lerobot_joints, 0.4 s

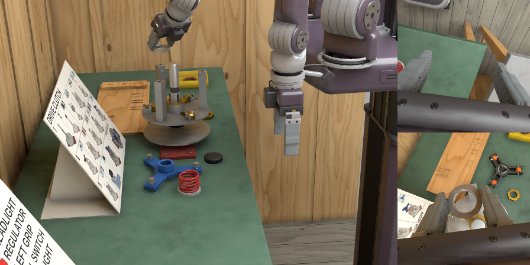R joints -12 4 61 83 -71 45 -47, 464 -253 297, 31 -61 -72, -89 -46 1, 51. L joints 40 11 27 136 0 6 -40, 226 331 251, 0 0 -100, 0 100 0, 94. Torso joints 836. Base. Camera 503 1573 856, -7 -90 -42, -100 9 -3
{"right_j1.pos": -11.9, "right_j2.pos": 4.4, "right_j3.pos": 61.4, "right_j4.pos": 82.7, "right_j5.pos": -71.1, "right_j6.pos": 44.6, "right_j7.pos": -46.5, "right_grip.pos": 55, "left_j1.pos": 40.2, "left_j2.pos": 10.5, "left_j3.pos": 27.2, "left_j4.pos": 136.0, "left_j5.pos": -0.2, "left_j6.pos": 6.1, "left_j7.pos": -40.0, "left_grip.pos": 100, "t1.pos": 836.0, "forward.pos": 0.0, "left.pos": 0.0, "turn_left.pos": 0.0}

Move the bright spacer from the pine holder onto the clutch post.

{"right_j1.pos": -11.1, "right_j2.pos": 5.7, "right_j3.pos": 60.9, "right_j4.pos": 81.7, "right_j5.pos": -71.1, "right_j6.pos": 44.2, "right_j7.pos": -47.4, "right_grip.pos": 44, "left_j1.pos": 38.6, "left_j2.pos": 10.7, "left_j3.pos": 27.2, "left_j4.pos": 135.6, "left_j5.pos": -2.1, "left_j6.pos": 6.5, "left_j7.pos": -36.6, "left_grip.pos": 100, "t1.pos": 836.0, "forward.pos": -37.0, "left.pos": 28.3, "turn_left.pos": 0.0}
